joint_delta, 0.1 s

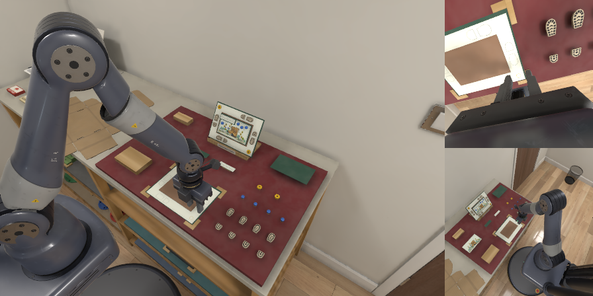R joints 29 40 107 0 33 -29, 385 -178 75, 0 0 -100, 0 -100 0, 31. Torso joints 545. Base. Camera 66 -523 764, 58 43 -69, 59 -81 -1

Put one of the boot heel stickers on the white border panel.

B501439500
